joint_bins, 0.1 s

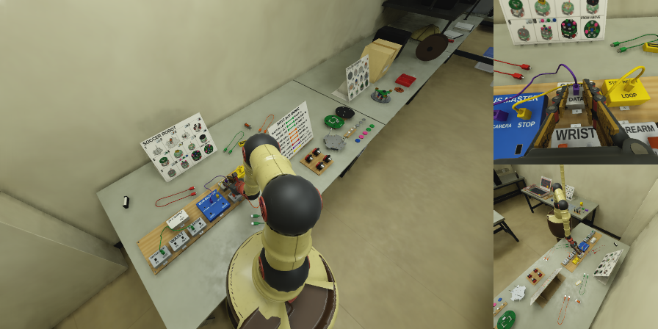R joints 32 17 84 71 147 46 4, 567 -212 82, 79 -4 -61, -4 -100 2, 31. Torso joints 357. Base. Camera 30 137 1081, 44 -42 -80, -69 -72 0

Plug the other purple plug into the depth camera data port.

128 127 128 129 128 128 128 60 128 128 128 128
